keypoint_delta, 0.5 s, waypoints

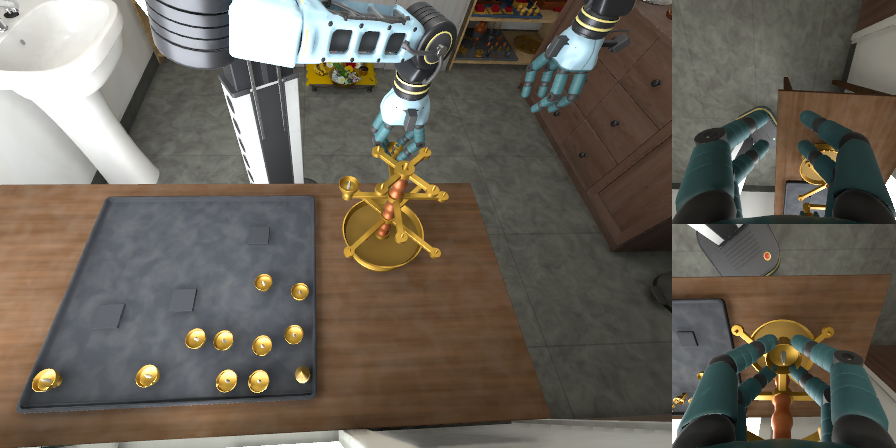R 141 450 463, 1 100 0, 100 -1 4, 13, tips 19 -14 130, 19 15 130, -19 13 131, -19 -15 130. L 445 388 558, 0 100 0, 9 0 -100, 32, tips 19 24 131, 19 -24 131, -19 -24 131, -19 24 131. Base. Camera 686, 4 85 52, 100 -5 0

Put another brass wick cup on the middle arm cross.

R500479500466499501529499503t500484500i500515500m500517500r500485500 L499500500501499495500499504i500499500m500500500r500501500 B500500501
